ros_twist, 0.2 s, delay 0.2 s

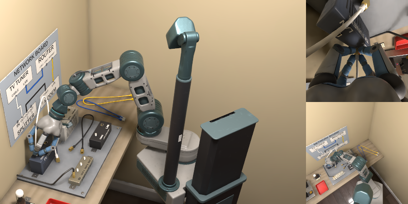R 305 576 117, -8 58 -81, -78 47 41, 15, tips 0 -18 158, 18 0 158, 0 16 158, -17 0 157. Base. Camera -909 912 1312, 64 -47 -61, -55 -83 7

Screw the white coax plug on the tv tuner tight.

twist: {linear: {x: -0.009, y: 0.002, z: 0.001}, angular: {x: 0.01, y: 0.01, z: -1.59}}
gripper: {position: 0.000}
thumb: {thumb_x: 0.000, thumb_y: 0.066, thumb_z: -0.029}
index: {index_x: -0.094, index_y: 0.000, index_z: -0.052}
middle: {middle_x: 0.000, middle_y: -0.096, middle_z: -0.051}
ring: {ring_x: 0.092, ring_y: 0.000, ring_z: -0.049}
cmd_vel: {linear: {x: 0.000, y: 0.000}, angular: {z: 0.00}}
